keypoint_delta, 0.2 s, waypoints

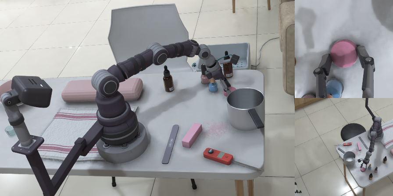R 130 886 1287, 38 92 7, -2 8 -100, 44. Camera 908, -11 56 82, 98 19 0

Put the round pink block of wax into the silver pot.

R500494499500501488500499512
